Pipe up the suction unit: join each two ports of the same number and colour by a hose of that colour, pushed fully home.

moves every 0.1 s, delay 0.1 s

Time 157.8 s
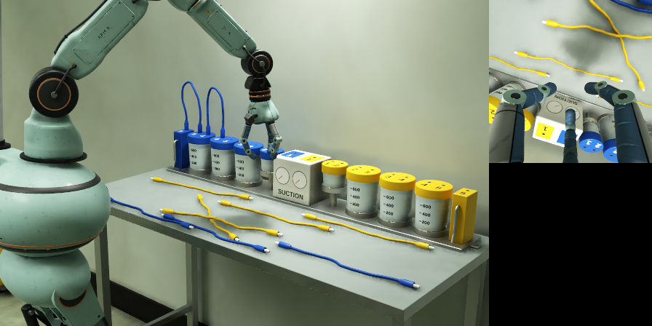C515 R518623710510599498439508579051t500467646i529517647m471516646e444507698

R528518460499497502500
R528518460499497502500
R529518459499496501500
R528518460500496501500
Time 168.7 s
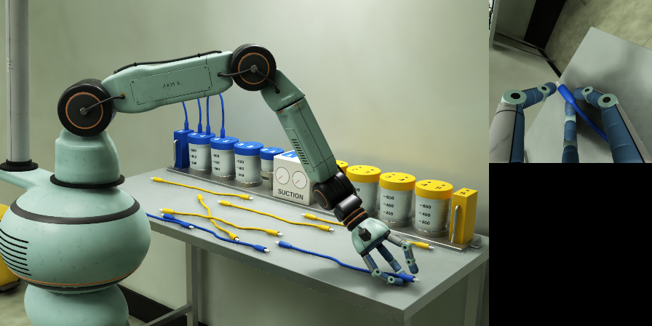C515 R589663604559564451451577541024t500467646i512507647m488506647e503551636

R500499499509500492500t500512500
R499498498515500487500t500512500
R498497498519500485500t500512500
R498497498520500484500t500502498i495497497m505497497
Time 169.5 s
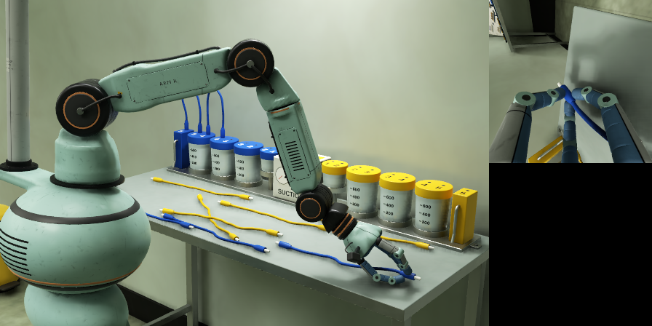C515 R589660604580554475478566572010t500483644i511503645m490504645e503548626

Rt500518490i468486476m530486477
Rt500516491i470487477m529487478
R500500500t500515492i471488479m527488480
Rt500513493i473489481m526489482
R500498500t500512494i474489482m525489483
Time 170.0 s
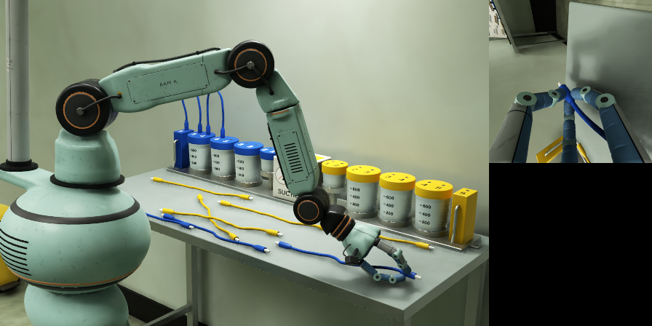C515 R589660604581553475479565573009t500484644i510503646m490503646e503548626

R500495500i474490483
R500493500t500511494m524490484
R500491500i475490483
R500488500
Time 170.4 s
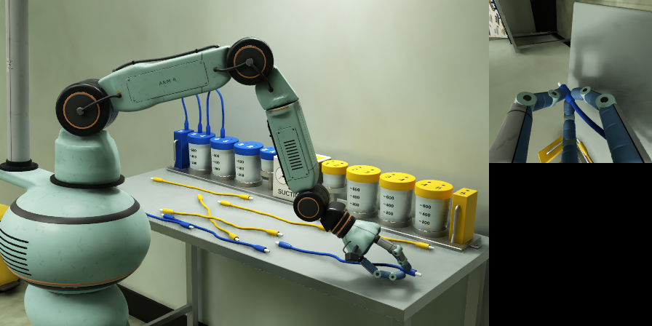C515 R589657604581553475479565573009t500484644i510503646m490503646e502545626

R500487500t500510495i475491484m523491485
R500493500
hold
hold
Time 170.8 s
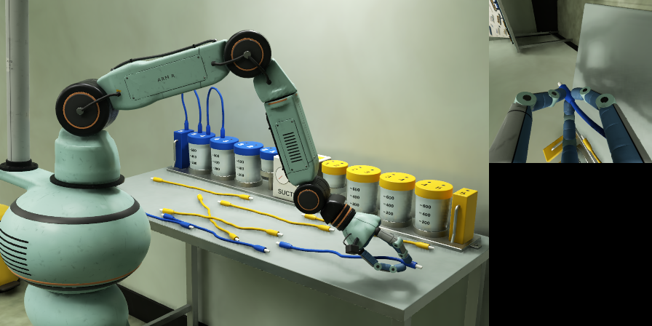C515 R589654604581553475479566573009t500484644i510504646m490503646e501542626

hold
R499499501500499501500
R494496506499499503500t500515492i469488477m529487478
R488491513496500505500t500516491i468487475m531487476
R481485524493502508500
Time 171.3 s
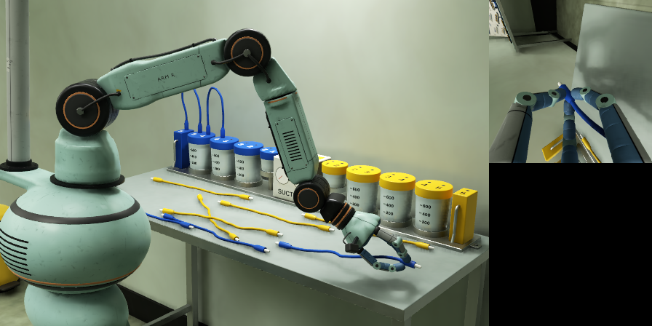C515 R587653606580555475477566572009t500484644i510504646m490503646e500539629

R475481534491503510500
R471482538495504508500
R469485538501504505500
R468487538506504502500
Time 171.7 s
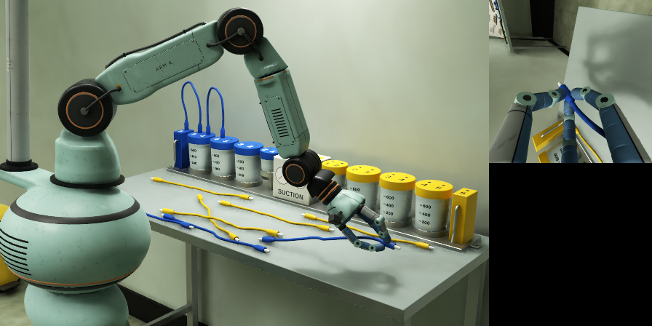C515 R576646620572562467472568567009t500484644i510504646m490503646e493527642

R467488539509505499500t500515492i467487474m531487475
R468489540510505498500
R469489539510505498500
R469489538510505498500
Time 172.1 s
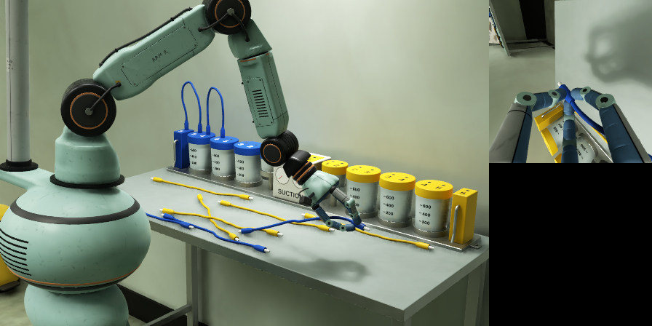C515 R562641638570564470478559577009t500484644i510504646m490503646e485518652

R468489538510505498500
R468489538510505498500
R468490539511505498500
R469490539511504499500
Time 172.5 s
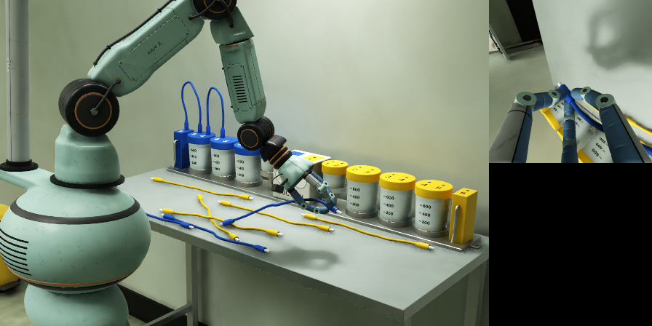C515 R548636655571566475486547587009t500484644i510504646m490503646e476512662

R469489538510504499500
R468489539510505498500
R468489539510505498500
R469489539510504499500t500514493i467487473m532487474
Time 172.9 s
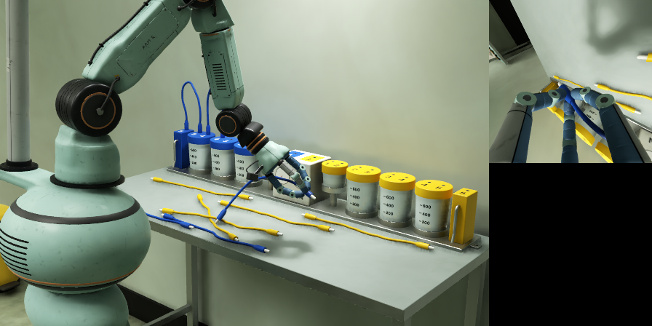C515 R534631673571567481494533594009t500484644i510504646m490503646e465506670

R468490538509503500500
R468490538509503500500
R469489538509503500500
R469489539508503501500
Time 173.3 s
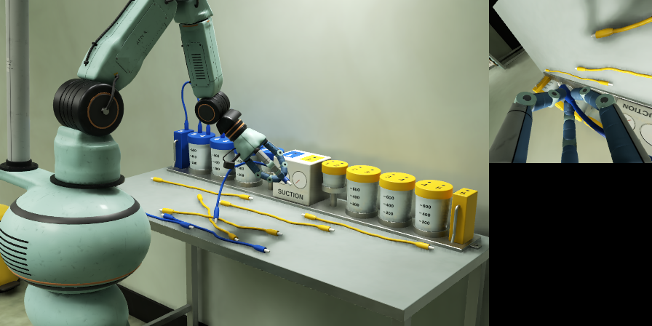C515 R520627690571569487499520598009t500484644i510503646m490503646e453502675

R469490538508502502500
R468489539508502503500
R469489538507501503500
R469490539507500503500
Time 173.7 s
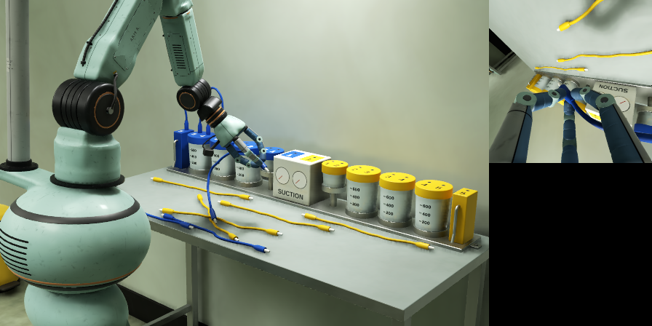C515 R506622707569572492503508600009t500484644i510503646m490503646e443499678

R470490538506500504500
R468489539506500505500t500514493i466487472
R468489539506500505500
R469490538506500505500
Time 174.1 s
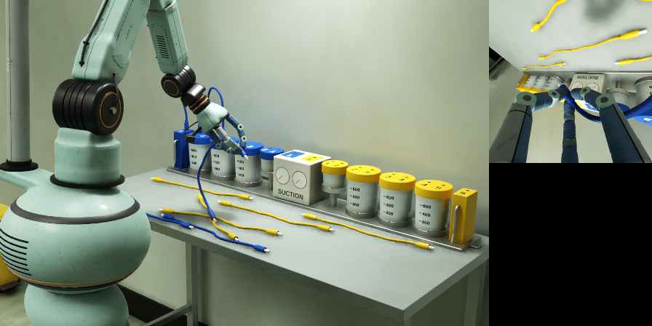C515 R492617724565576499503499600009t500484644i510503646m490503645e435497680

R469490538507500505500t500518489i469484475m530485476
R469489538507500505500
R470490536506499505500
R476492529504499504500
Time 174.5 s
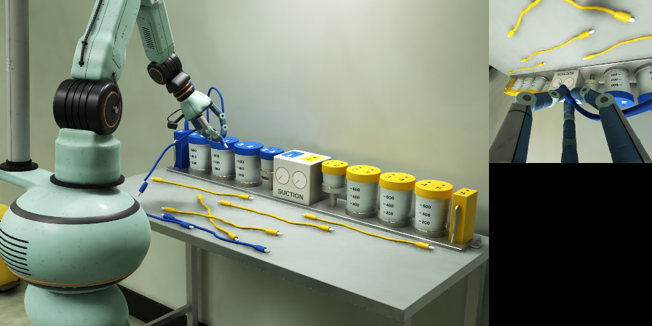C515 R478613741559580506503490599009t500484644i511503646m490503645e429497682

R484494521503500503500
R491497512502500502500
R497499504
hold
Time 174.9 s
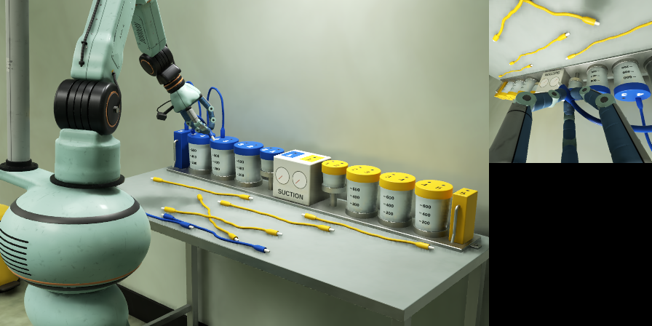C515 R472611749556582510503486599009t500484643i511503646m490503645e427497683

hold
R500500500501500500500
hold
hold
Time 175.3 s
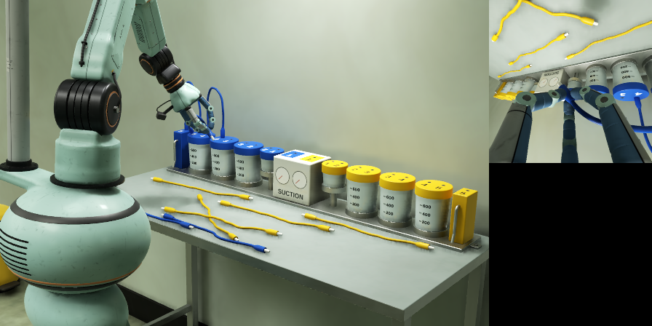C515 R472611750556582510503485599009t500484643i511503646m490503645e427497683

B501501500
B508507501
B517515502
B526522503
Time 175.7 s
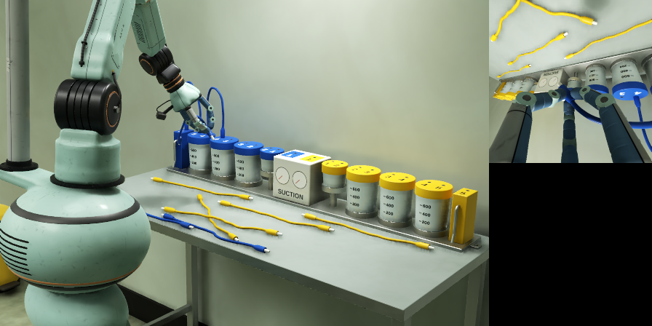C515 R472610752556582511503485599009t500484643i511503646m490503645e427497688

B529525503
B527523503
B519516502
B508507501
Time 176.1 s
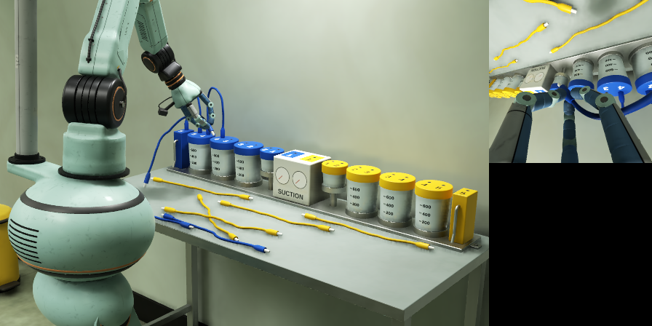C515 R471611769556582511502486599009t500484643i511503646m490503645e427497703

hold
hold
hold
hold
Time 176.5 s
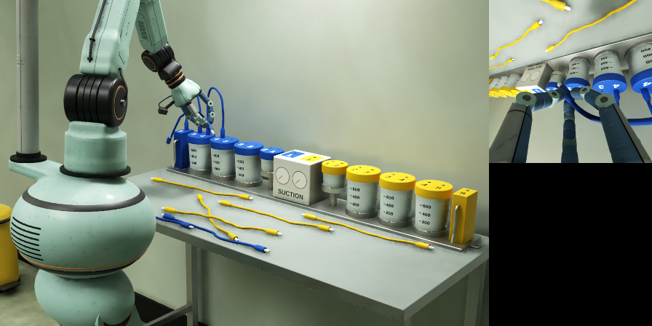C515 R471611769556582511502485599009t500484643i511503646m490503645e427497703

hold
hold
hold
hold
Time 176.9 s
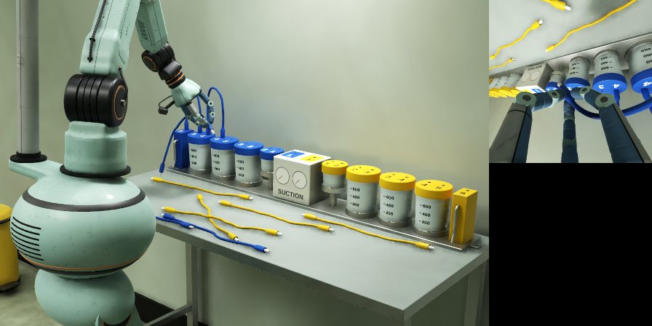C515 R471611770556582511502485599009t500484643i511503646m490503645e427497703

hold
hold
R505500502502496503500
R510500505503492506500
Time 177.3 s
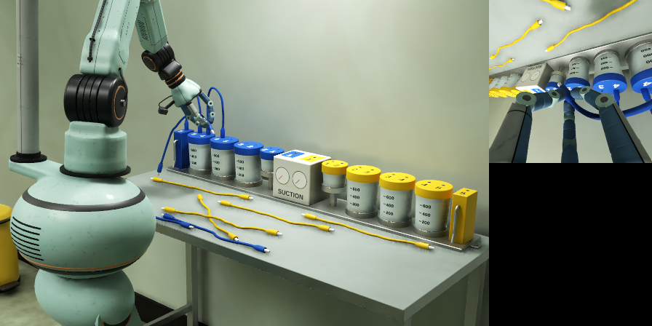C515 R471611770556582512501485599009t500484643i511503646m490503645e427497702

R514501506504490509500
R515502507505488511500
R516501508505487512500
R517500508505487511500
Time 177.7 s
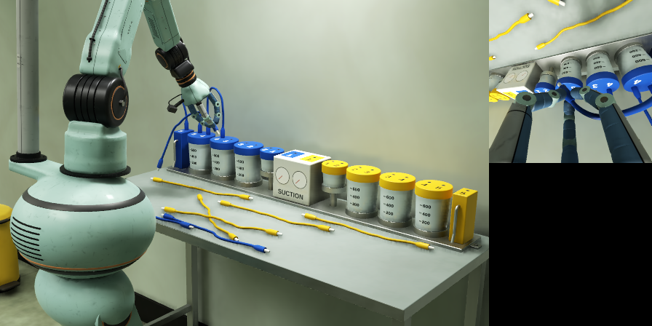C515 R477612773541588525488478597009t500484643i511503646m490503645e434496698

R516501507505488509500
R515501507505489509500
R515501506504489509500
R515501507504489509500
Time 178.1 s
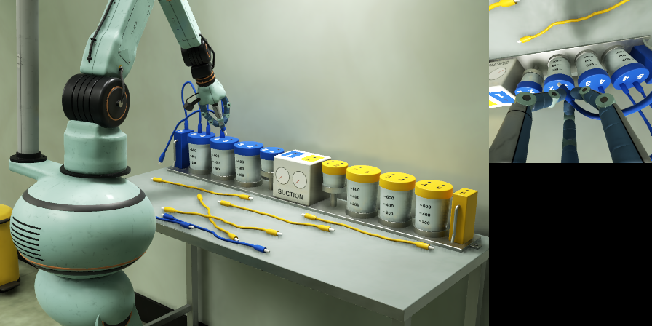C515 R483612777523590537476469592009t500484643i511503646m490503645e441497696

R515502508505488509500
R515502510505487510500
R516502511505485510500
R516502511504484509500
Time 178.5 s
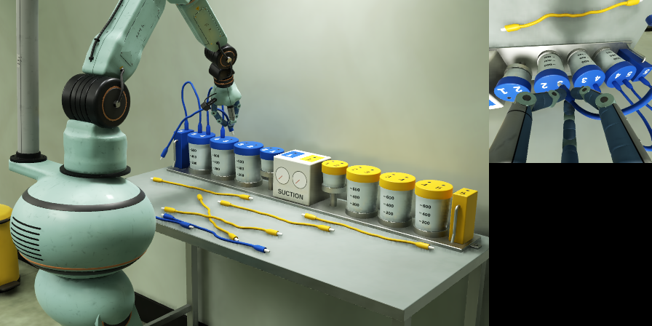C515 R490613780503589545464459584009t500484643i511503646m490503645e451502698

R516503511503484509500
R516505512502484508500
R516506512502484507500
R516506512502484506500
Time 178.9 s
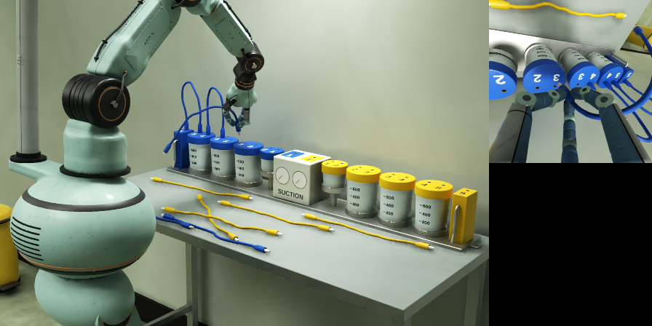C515 R496614786480586546451450572009t500484643i511503646m490503645e462514703

R515505511501485505500
R512504508501488504500
R507503505501492503500
R503502502500496502500
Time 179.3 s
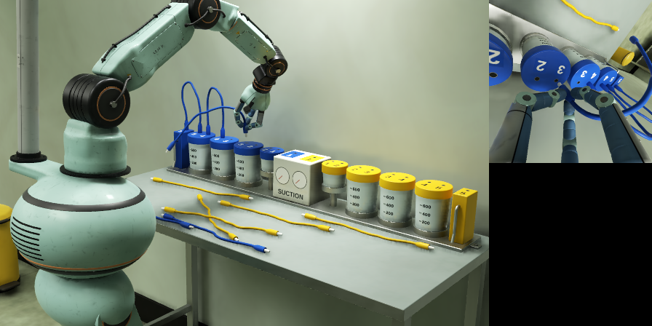C515 R502616789466584542441446560009t500484643i511503646m490503645e469526707

R501501501
hold
R500500500501500500500
hold
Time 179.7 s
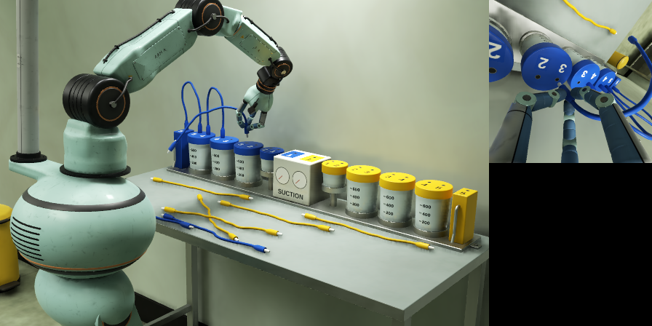C515 R502617790464584541440445558009t500484643i511503646m490503645e470527707

hold
hold
hold
hold
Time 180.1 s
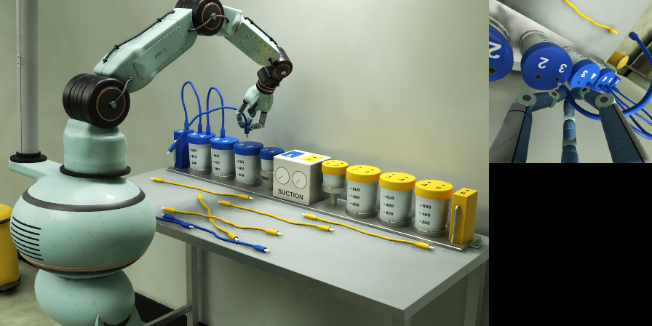C515 R502617790464583542440445558009t500484643i511503646m490503645e470527707

hold
hold
hold
hold
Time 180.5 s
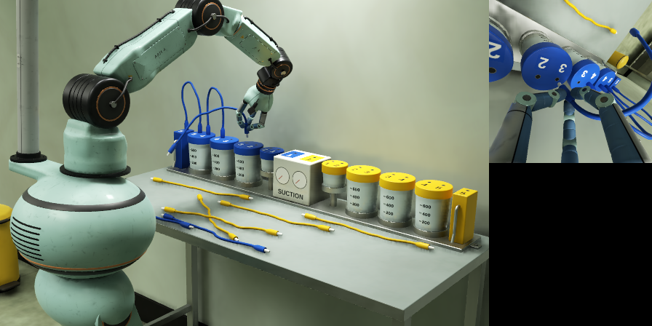C515 R502617790464583542440445558009t500484643i511503646m490503645e470527707

R501504500497500502500
R501508500495499504500t500518490i468486474
R500510503
R499507505
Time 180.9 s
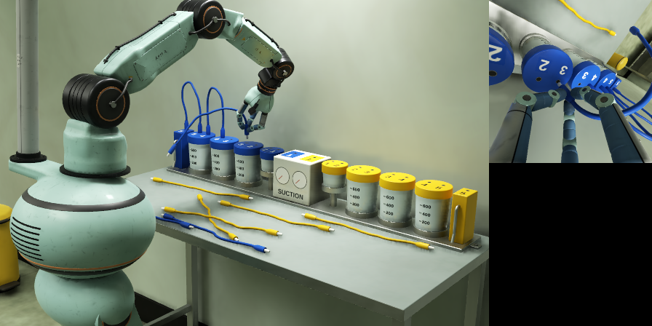C515 R502619790460584538441445560009t500484643i511503646m490503645e472532709

R499505505
R500505505
R500505505
R499504504
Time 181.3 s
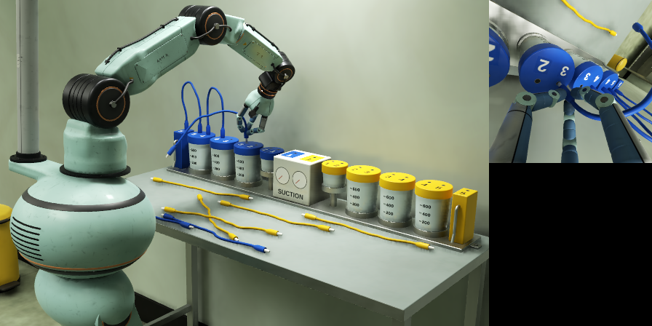C515 R502621792460584538442445560009t500484643i511503646m490503645e472535711

R499502502
R500501501
hold
hold
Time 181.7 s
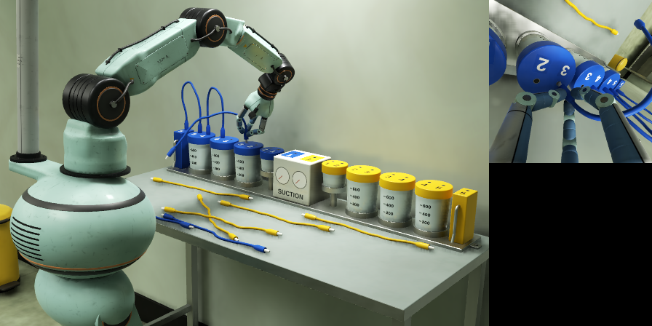C515 R502622793460584538441445560009t500484643i511503646m490503645e472535711

hold
hold
hold
R500502502
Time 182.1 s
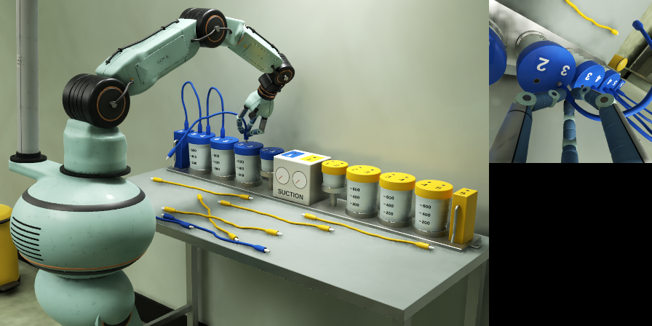C515 R502622793460584538442445560009t500484643i511503646m490503645e472535711

R500503503
R499503503
hold
hold
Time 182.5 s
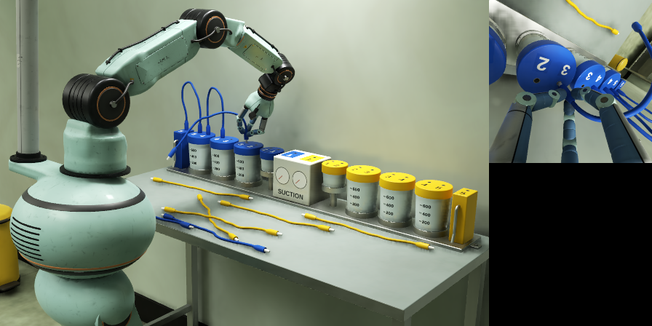C515 R502622793461584537441446560009t500485643i510504646m490503646e472536711

hold
hold
hold
hold
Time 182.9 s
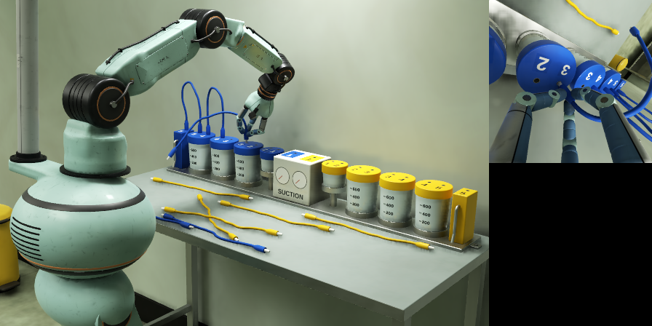C515 R502622793461584537441446560009t500485643i510504646m490503646e472536711

hold
Rt500517491i469484475m531484475
hold
hold
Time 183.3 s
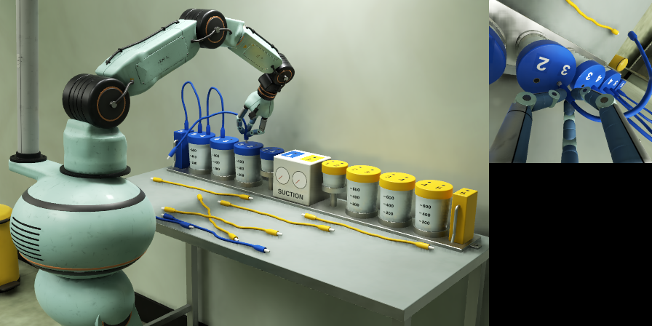C515 R502622793461584537441446560009t500484643i510504646m490503646e472536711

hold
R500504501
R500505499
R501505499501501503500
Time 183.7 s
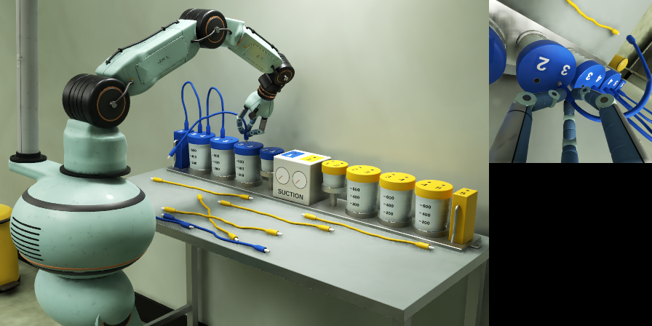C515 R502623793461584537441446560009t500485643i510504646m490503646e472536711

R503506498502500506500
R504506498502500507500
R503505499502500507500
hold
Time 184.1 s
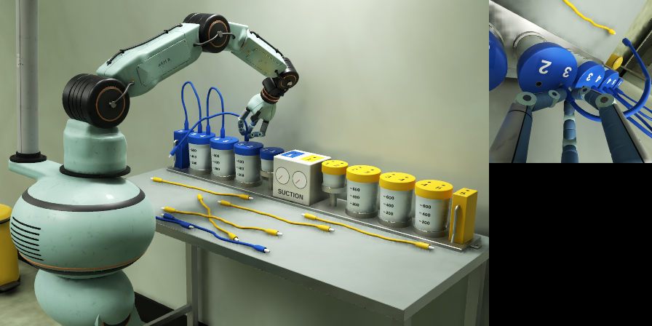C515 R503624792455580540446440559009t500485643i510503646m490503646e475541711

hold
hold
hold
hold
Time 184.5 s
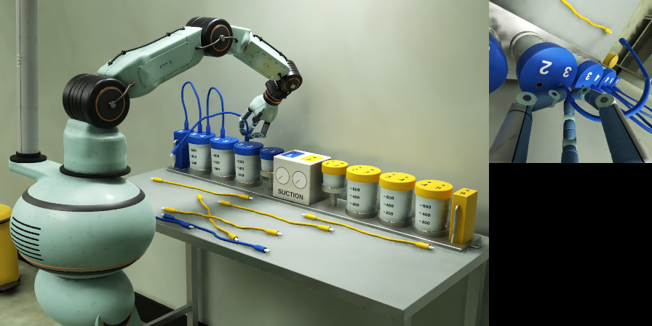C515 R503624792453578540447438558009t500485643i510503646m490503646e476541711

hold
R500504500t500527482i459479458m540479459
R500507500t500529479i457478453m542478454
R500510500t500529479
R500512500
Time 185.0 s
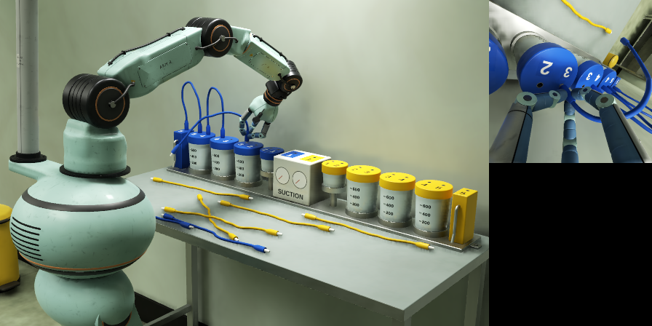C515 R503624792453578541447438558008t500486642i510504646m490504646e476542711

R500513500i457477452m542477453
R499514501
R499515501
R499515501
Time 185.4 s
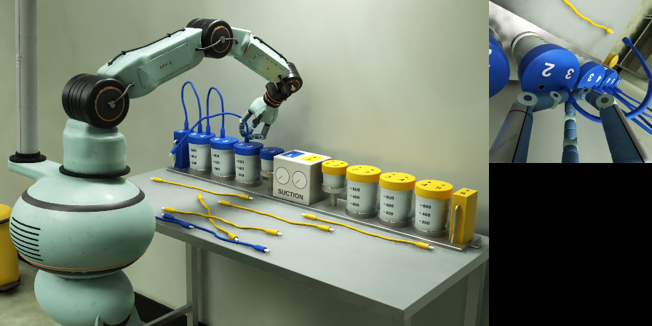C515 R503626792453578541447438558007t500489640i510505646m491506646e476542711

R499513501
R499514502
R499515502499500501500
R499516502
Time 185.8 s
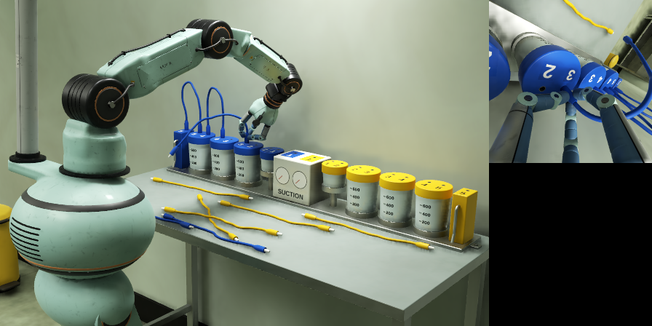C515 R503626792453578541447438558007t500489640i511506646m491507646e476543711

hold
R499516502t500524483i456474451m542474452
hold
hold
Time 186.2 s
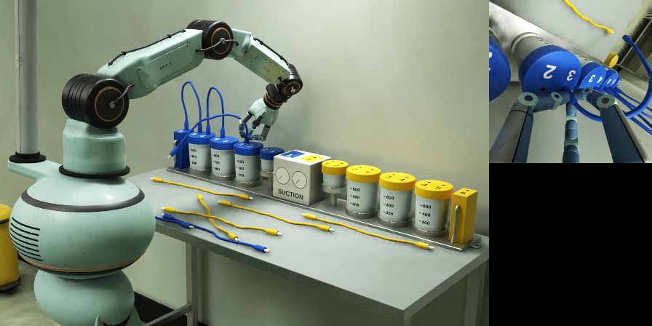C515 R503626792453578541448437558007t500490640i511507646m491507646e477543711

hold
hold
hold
hold
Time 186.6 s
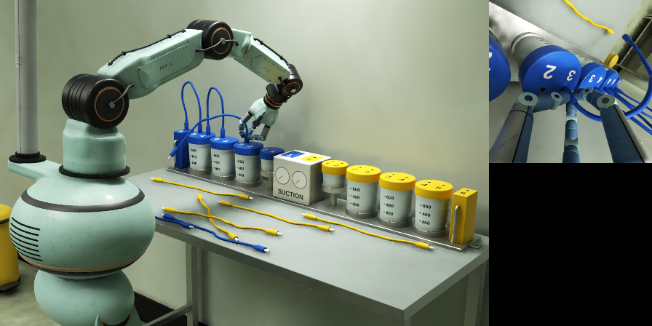C515 R503626792453578541448437558007t500490640i511507646m491507646e477543711

hold
hold
hold
hold
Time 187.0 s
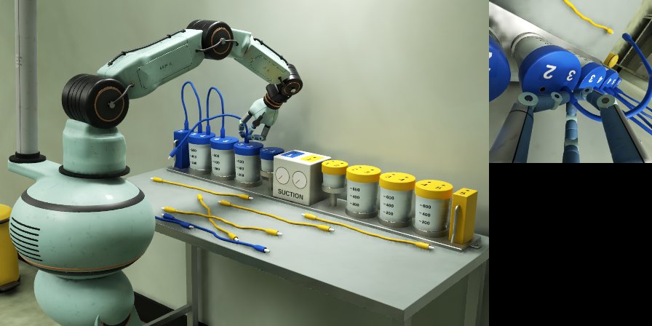C515 R503626792453578541448438558007t500490640i511507646m491507646e476543711

hold
hold
hold
hold
hold
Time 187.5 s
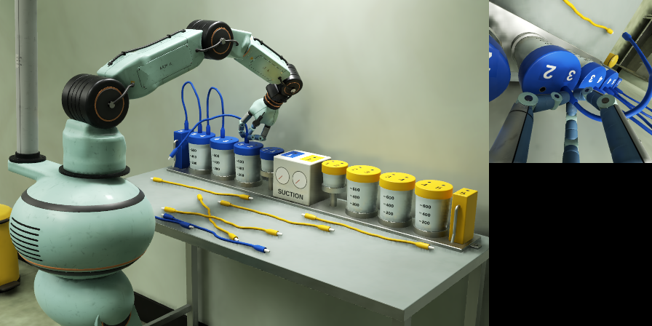C515 R503626792453578541447438558007t500490640i511507646m491507646e476543711

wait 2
R499506502t500516490i467480472m532480473
R499499502t500504498i490494496m509494496
R499498502t500499500i501501500m499501500
R500498501t500498500i502503500m498503500
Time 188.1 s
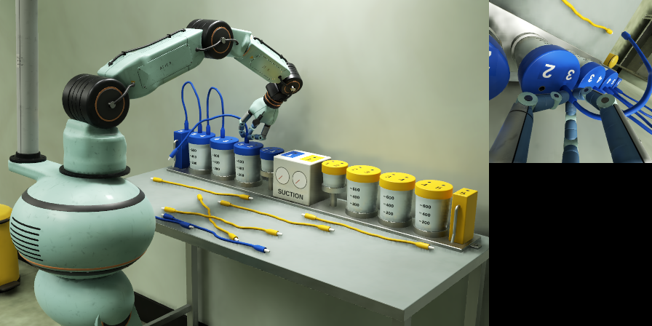C515 R503625792452578540448438558008t500488641i512505647m490506647e476542711

R500493501t500494500i506506499m493506499
R500486500t500484503i512509498m486508499
R496478499499500499500t500482504i511507499m488506500
R490472498498501498500t500490504i507503500m492503501
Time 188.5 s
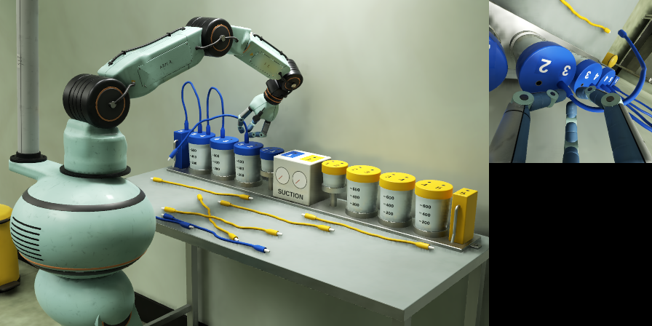C515 R503621792453578540448438559029t500477643i520512646m482512646e475538710

R475470499496501497500t500500503
R462472500494502495500
R455474500492502494500
R453475500491502493500i499500500
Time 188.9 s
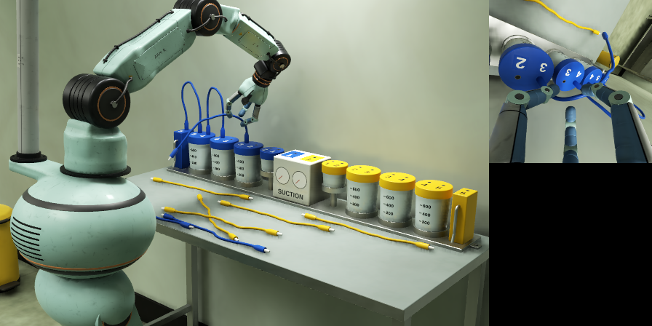C515 R491608792459584536446446564039t500473647i524514646m476514647e463520708

R452480500490502492500t500499500
R450485500488503491500t500499500
R450492499487504490500
R451499499486503489500
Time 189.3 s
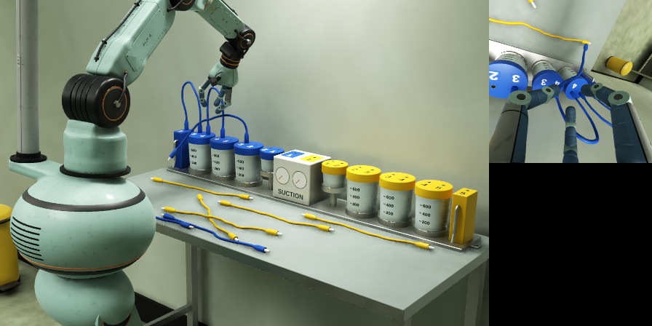C515 R470600792471593523443464574039t500473647i523514646m476514647e447508707

R452509498486503489500
R456520496487504490500
R464532494490503492500
R472538493493502494500
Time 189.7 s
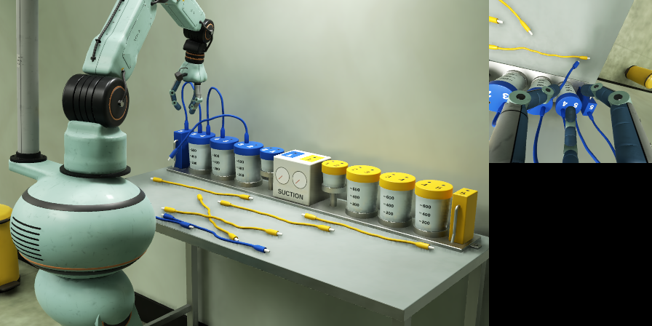C515 R451606790487599506443488582039t500473647i523514646m476514647e435507712

R480534493495501496500
R486524495496501497500
R492513497
R498505499
